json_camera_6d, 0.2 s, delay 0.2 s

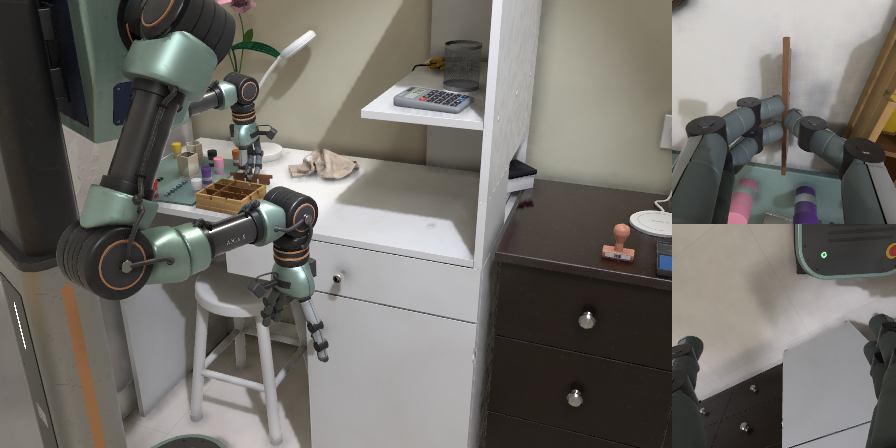R -70 192 1230, 2 90 43, -64 -32 70, 126, tips 0 -75 146, 12 74 147, -12 74 147. L -224 -137 1866, 5 85 53, -30 52 -80, 0, tips 0 8 144, 12 -7 146, -12 -6 146. Base. Camera 1462, -2 -90 -43
{"right": {"position": [-0.070, 0.192, 1.230], "rotation": [-0.766, 0.289, -0.574, -0.643, -0.317, 0.698], "gripper": 0.126, "thumb": [0.000, -0.075, 0.146], "index": [0.012, 0.074, 0.147], "middle": [-0.012, 0.074, 0.147]}, "left": {"position": [-0.224, -0.137, 1.866], "rotation": [0.953, 0.114, -0.280, -0.297, 0.517, -0.803], "gripper": 0.000, "thumb": [0.000, 0.008, 0.144], "index": [0.012, -0.007, 0.146], "middle": [-0.012, -0.006, 0.146]}, "base": [0.000, 0.000, 0.000]}

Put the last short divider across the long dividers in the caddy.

{"right": {"position": [-0.070, 0.192, 1.230], "rotation": [-0.766, 0.289, -0.574, -0.643, -0.317, 0.698], "gripper": 0.126, "thumb": [0.000, -0.075, 0.146], "index": [0.012, 0.074, 0.147], "middle": [-0.012, 0.074, 0.147]}, "left": {"position": [-0.225, -0.154, 1.847], "rotation": [0.897, 0.177, -0.405, -0.437, 0.485, -0.757], "gripper": 0.000, "thumb": [0.000, -0.018, 0.129], "index": [0.012, 0.013, 0.135], "middle": [-0.012, 0.015, 0.134]}, "base": [0.000, 0.000, 0.000]}
